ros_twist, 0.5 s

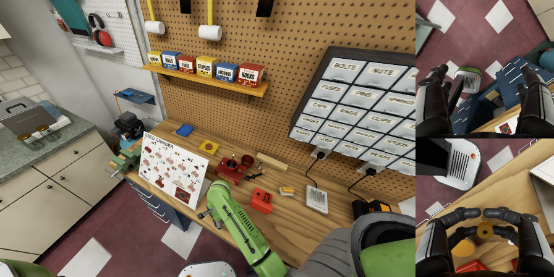R 333 -70 45, 0 0 -100, 92 39 1, 3, tips 19 -13 127, 18 6 126, -18 20 130, -18 -20 130. L 179 668 257, 0 0 -100, 99 15 0, 126, tips 18 74 147, 18 -74 147, -18 -74 147, -18 74 147. Base. Head -6 44. Camera 112 -6 798, 71 -7 -70, -10 -99 0

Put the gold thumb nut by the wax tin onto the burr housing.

right_twist: {linear: {x: 0.140, y: -0.044, z: 0.175}, angular: {x: 0.00, y: 0.00, z: -0.67}}
right_gripper: {position: 0.002}
right_thumb: {thumb_x: 0.000, thumb_y: 0.000, thumb_z: 0.000}
right_index: {index_x: 0.000, index_y: 0.000, index_z: 0.000}
right_middle: {middle_x: 0.000, middle_y: 0.000, middle_z: 0.000}
right_ring: {ring_x: 0.000, ring_y: 0.000, ring_z: 0.000}
left_twist: {linear: {x: 0.001, y: 0.000, z: 0.000}, angular: {x: 0.00, y: 0.00, z: 0.00}}
left_gripper: {position: 0.126}
left_thumb: {thumb_x: 0.000, thumb_y: 0.000, thumb_z: 0.000}
left_index: {index_x: 0.000, index_y: 0.000, index_z: 0.000}
left_middle: {middle_x: 0.000, middle_y: 0.000, middle_z: 0.000}
left_ring: {ring_x: 0.000, ring_y: 0.000, ring_z: 0.000}
cmd_vel: {linear: {x: 0.000, y: 0.000}, angular: {z: 0.000}}
head: {pan: 0.00, tilt: 0.00}
